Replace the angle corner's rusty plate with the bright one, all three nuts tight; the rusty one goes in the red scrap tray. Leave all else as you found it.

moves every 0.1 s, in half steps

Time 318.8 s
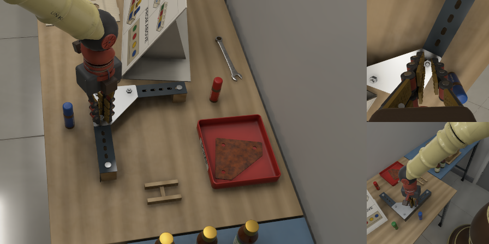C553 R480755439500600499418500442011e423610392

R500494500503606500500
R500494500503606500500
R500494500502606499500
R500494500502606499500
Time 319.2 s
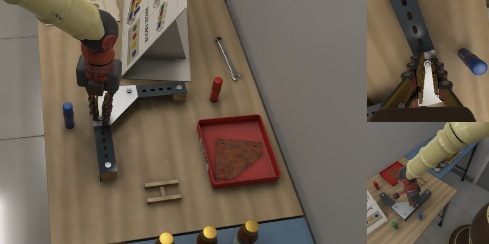C553 R480755439500600500400500509011e424610392

R499494498502600499510
R499494498500562500509
hold
hold
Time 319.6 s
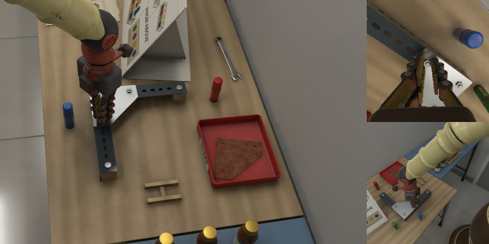C553 R480755439500600500421500562011e424610392

R499494498502500499500
hold
hold
hold
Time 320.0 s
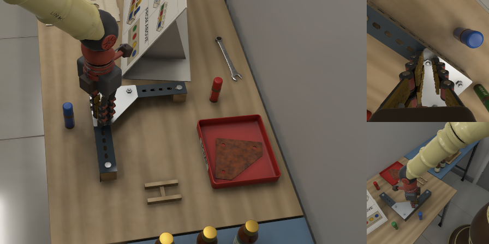C553 R481755439500600500422500562018e423609392

hold
hold
R496498498500492500500
R496496498500456500500
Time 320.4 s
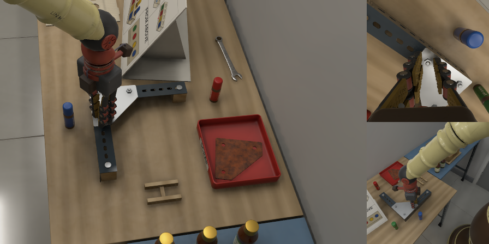C553 R480755439500600500420500560020e423609392

R497496500500416500500
R499496498499398498500
R499498498499396498500
R496496498500396500500
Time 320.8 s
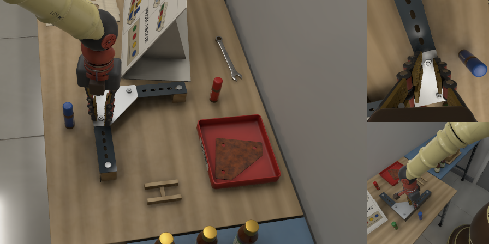C553 R480755440500600500400500504020e423610392

R498496497500396500500
R499496498500396500500
R499496498500394500500
R497496500500394500500
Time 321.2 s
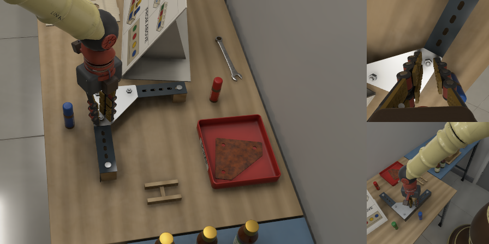C553 R480755439500600500427500432020e424610392

R497496500499396498500
R499496498499396498500
R498496497500396500500
R498498497500396500500
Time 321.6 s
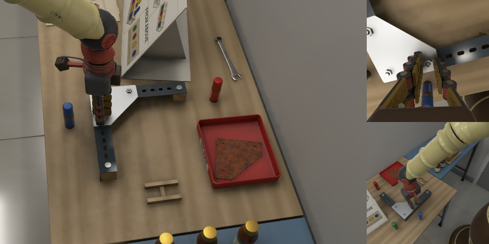C553 R480755439500600500508500400020e423610392

R499498498500394500500
R497496500500394500500
R497496500500396500500
R499496498499396498500
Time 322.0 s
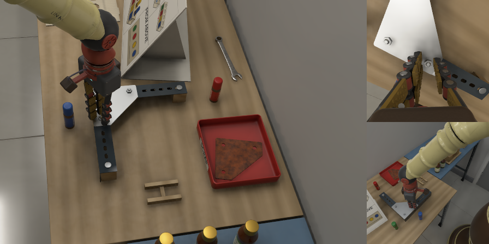C553 R480755440500600500577500436020e424610392

R499496498500396497500
R497496500500394500500
R498496497500394500500
R499496498500396500500
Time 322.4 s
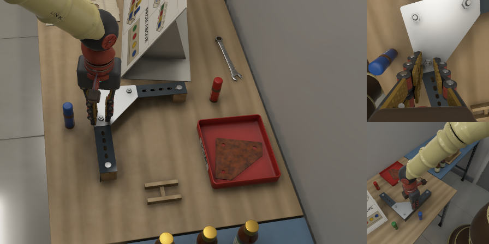C553 R480755440500600500599500511020e424610392

R498496497499396498500
R497496500499396498500
R497496500500396500500
R497496500500394500500
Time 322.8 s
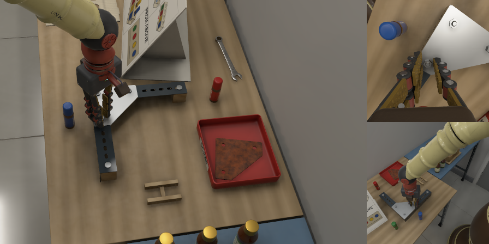C553 R480755440500600500562500579020e424610392

R499498498502402499480
R498496497502434499500
R498496497500470500500
R497496500500490500500
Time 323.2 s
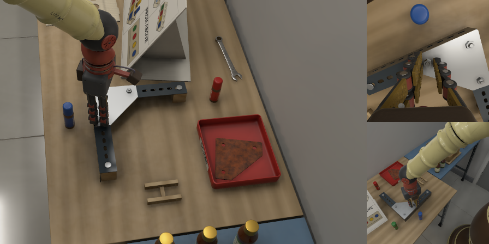C553 R480755439500600500516500599020e424610392

hold
hold
R498496497
hold
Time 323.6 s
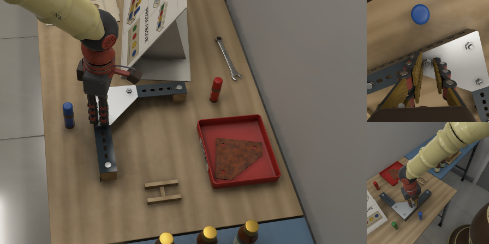C553 R480755440500600500514500599018e424610392

hold
hold
R497496500500544500500
R497496500500590500500
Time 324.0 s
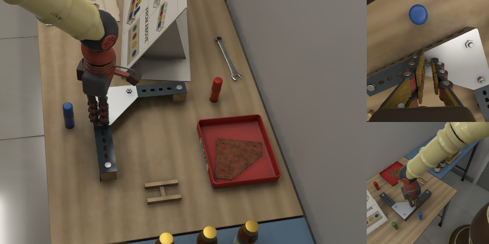C553 R480755439500600500527500596012e424610392

R497496500500604500500
R497496500500604500500
R497496500501606502500
R497496500501606502500
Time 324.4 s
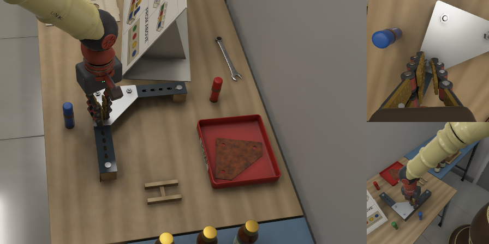C553 R480755439500600500588500547011e423610392

R497496500501606502500
R497496500501606502500
R497496500501606502500
R497496500501606502500
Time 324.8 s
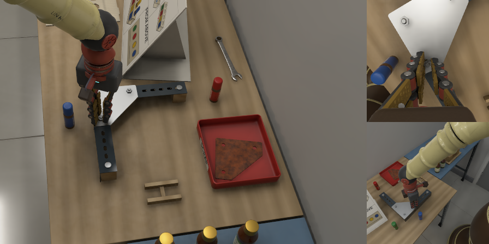C553 R480755439500600500598500479011e424610392

R497496500502606499500
R497496500502606499500
R497496500503606500500
R497496500503606500500
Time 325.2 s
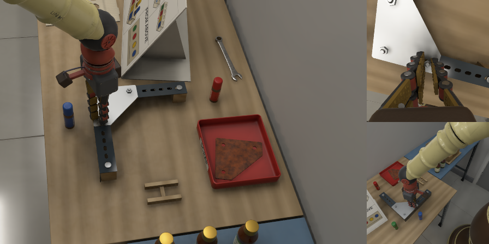C553 R480755439501600499553499415011e423610392

R497496500503606500500
R498496501503606500500
R498496501503606500500
R498496501503606500500
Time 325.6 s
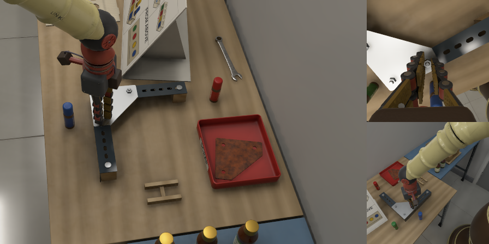C553 R480755439500600499465499406011e424610392

R498496501503606500500
R498496501503606500500
R498496501502606499500
R500496500502606499500
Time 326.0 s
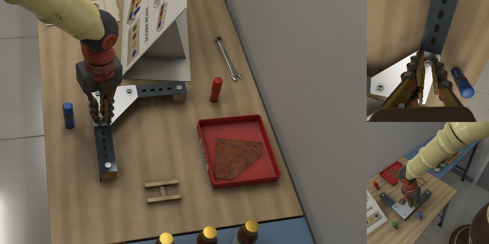C553 R480755439500600499408499460011e424610393

R500496500502606499500
R500496500502606499500
R500496500502606499500
R499496498502598499510
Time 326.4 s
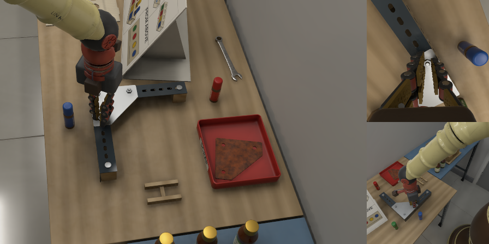C553 R480755439500600499404500529011e424610392

R499496498502560499509
R499496498502522499500
hold
hold
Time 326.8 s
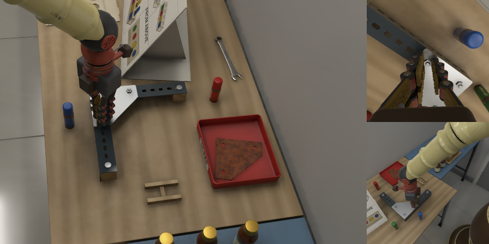C553 R480755439500600500422500562014e424610392

hold
R497496500500492500500
R496496498500456500500
R496496498500416500500
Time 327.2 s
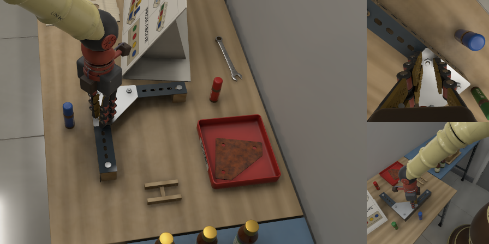C553 R480755440500600500418500557020e424610392

R498496497500398500500
R499496498499396498500
R499496498499394498500
R497496500500394500500
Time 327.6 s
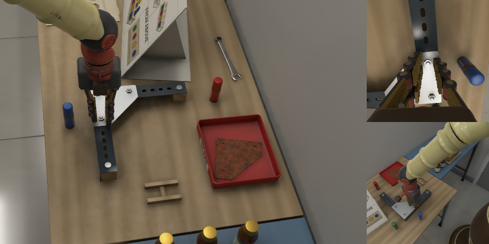C553 R480755439500600500403500474020e423610392

R499496498500396500500
R499498498500396500500
R496498498500396500500
R496496498500396500500
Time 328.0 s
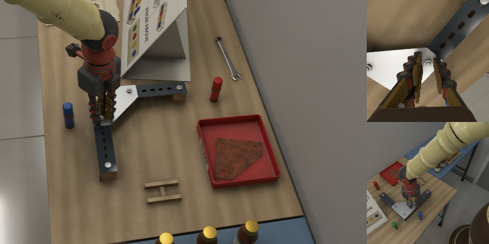C553 R480755440500600500450500413020e424610392

R499496498499394498500
R499496498499394498500
R497496500500396500500
R499496498500396500500
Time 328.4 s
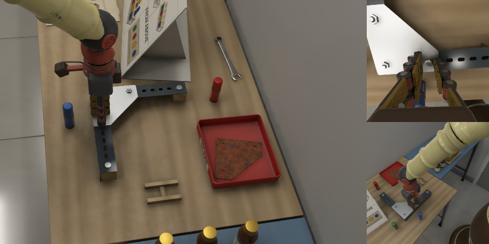C553 R480755440500600500528500404020e424610392

R499496498500396500500
R498498497500394500500
R499498498500394500500
R497496500499396498500
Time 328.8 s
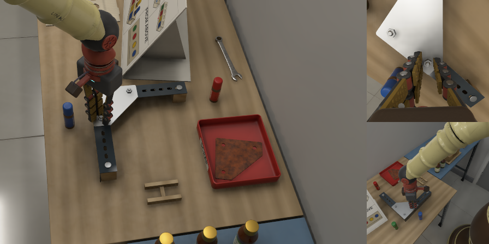C553 R480755439500600500588500453020e424610392

R497496500500396497500
R496496498502396499500
R498496497500396500500
R499496498499394498500
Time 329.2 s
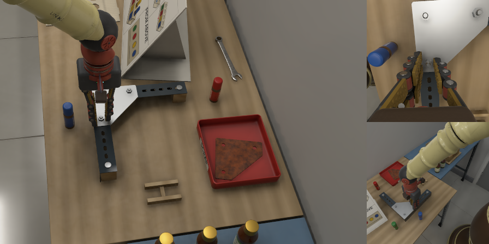C553 R480755439500600500595500530020e424610392

R499496498499394498500
R497496500500396500500
R497496500500396500500
R499496498500402500480
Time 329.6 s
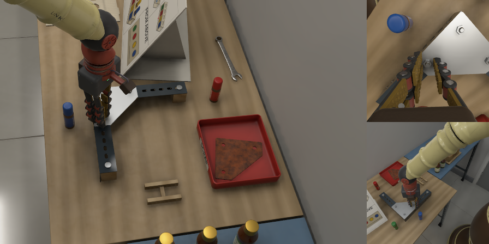C553 R480755440500600500545500589020e424610392

R498498497500434500500
R498498497500470500500
R497496500502490499500
hold
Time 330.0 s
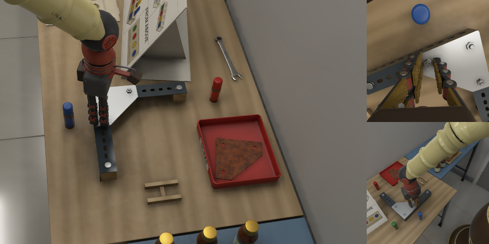C553 R480755440500600500515500599018e424610392

hold
R499496498500500500500
hold
hold
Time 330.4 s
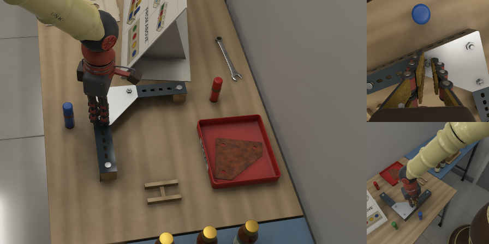C553 R480755439500600500514500599012e424610392

R499496498500542500500
R499496498500584500500
R499496498500598500500
R497496500500600500500
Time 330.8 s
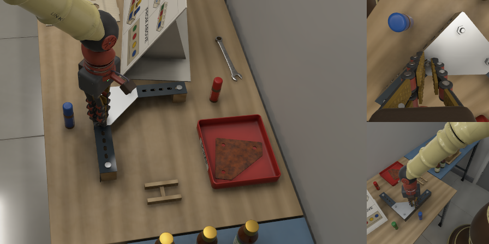C553 R480755439500600500560500580011e424610392

R497496500500600500500
R497496500500600500500
R497496500500600500500
R497496500501600502500
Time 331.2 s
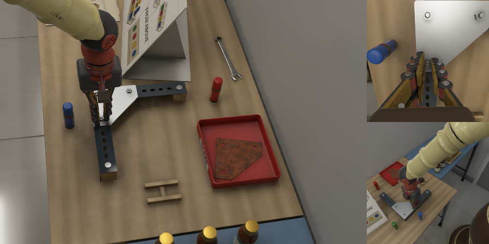C553 R480755439500600500597500526011e424610392

R497496500501600502500
R497496500501600502500
R497496500502600499500
R497496500502600499500
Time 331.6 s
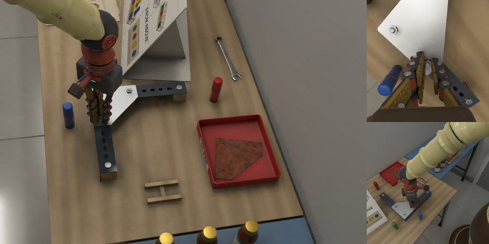C553 R480755439500600499583499444011e424610392

R497496500503600500500
R497496500501600502500
R497494500501600502500
R498494501503600500500
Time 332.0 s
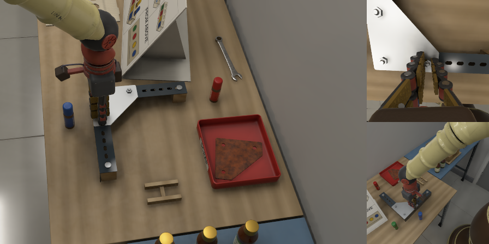C553 R480755439500600499521499402011e424610392

R498494501503600500500
R498494501503600500500
R498494501502600499500
R498494501502600499500
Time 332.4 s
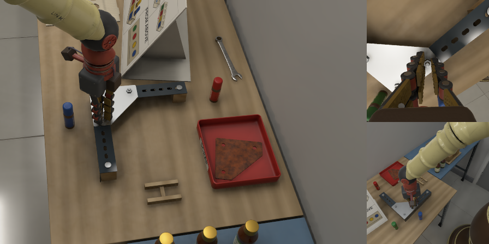C553 R480755439500600499448499415011e424610393

R498494501502600499500
R500494500502594499500
R500494500502560499500
hold
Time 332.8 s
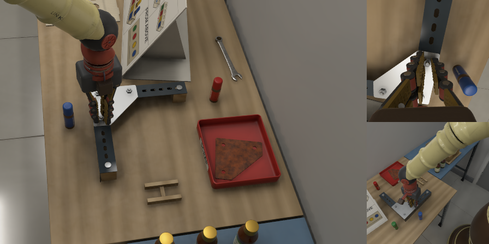C553 R480755439500600499408500460011e424610393

hold
R500494500502502499500
R500494500502502499512
hold
hold
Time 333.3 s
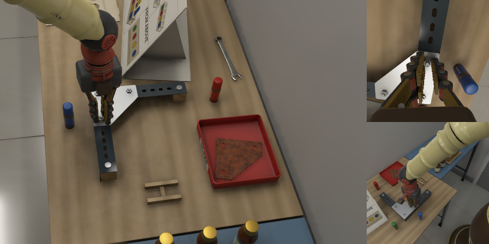C553 R480755439500600500408500462011e424610392

hold
hold
hold
R498496497
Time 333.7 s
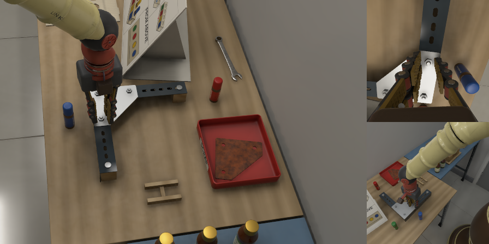C553 R481755440500600500407500462024e424610392

R498484497
R498468497500500500540
R496452498502500499540
R496444498504500499540
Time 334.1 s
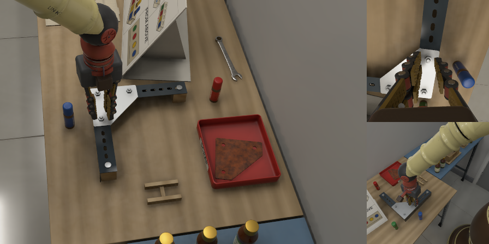C553 R480749439501600500407501463024e421607390

R498442494517500499540
R499446488529500498540
R496450485535500496540
R496454485536498498540
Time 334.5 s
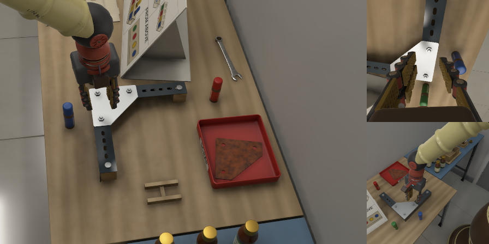C553 R480738438502598519407509464046e414599379

R496458485536498498540
R497458487538500496540e482486453
R497458487538500496540e483490458
R496458485536500498540
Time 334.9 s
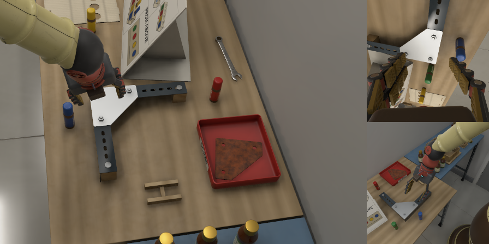C553 R480730435504591542408520466078e409595368

R496460485536500498540
R497460487533500497540
R497470490526500498532
R498478494516500498500
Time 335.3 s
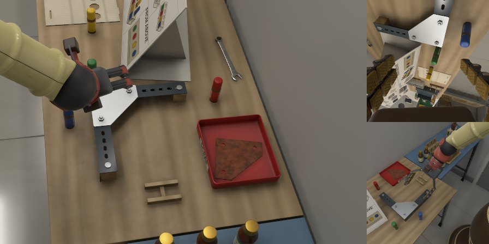C553 R480722432506576565408530474117e404596361

R498488497509500498500
hold
hold
hold
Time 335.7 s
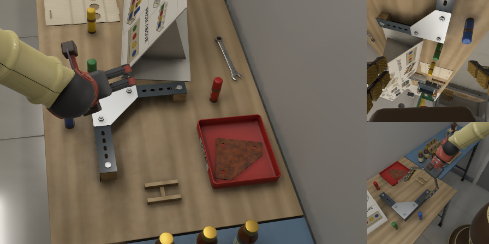C553 R480721432507573568409532475132e404596360

hold
hold
hold
hold
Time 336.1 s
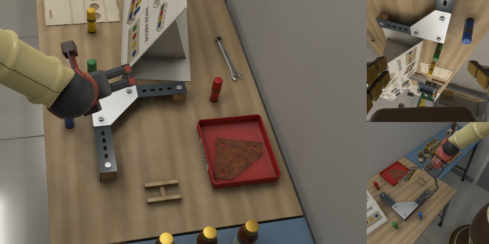C553 R480721432507573568409532475132e404596360

hold
hold
hold
hold
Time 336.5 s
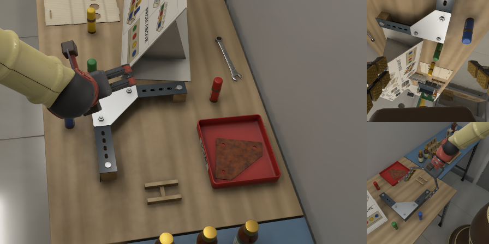C553 R480721432507573568409532475132e404596360

done
